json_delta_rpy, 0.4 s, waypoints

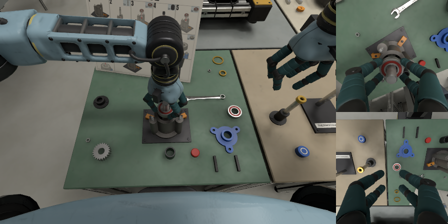R 373 -290 242, 0 0 -100, 0 100 0, 30, tips 19 -23 131, 19 23 131, -19 23 131, -19 -23 131. L 370 -4 129, 0 0 -100, -50 -87 0, 35, tips 19 24 131, 19 -27 131, -19 -26 131, -19 24 131. Base. Camera 120 -3 542, 49 -1 -87, -3 -100 0

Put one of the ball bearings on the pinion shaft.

{"right": {"position": {"x": 0.0, "y": 0.2, "z": 0.0}, "thumb": {"thumb_x": 0.0, "thumb_y": 0.0, "thumb_z": -0.6}, "index": {"index_x": 0.0, "index_y": 0.4, "index_z": 0.1}, "middle": {"middle_x": 0.0, "middle_y": 0.4, "middle_z": 0.1}, "ring": {"ring_x": 0.0, "ring_y": -0.4, "ring_z": 0.1}}, "left": {"position": {"x": 0.1, "y": -0.1, "z": -14.5}, "rotation": {"roll": -0.1, "pitch": -0.2, "yaw": 0.0}, "grip": 0.18, "thumb": {"thumb_x": -0.2, "thumb_y": -4.9, "thumb_z": -1.0}, "index": {"index_x": 1.0, "index_y": 7.0, "index_z": -1.0}, "middle": {"middle_x": 1.0, "middle_y": 7.0, "middle_z": -1.0}, "ring": {"ring_x": 1.0, "ring_y": -7.0, "ring_z": -2.0}}}
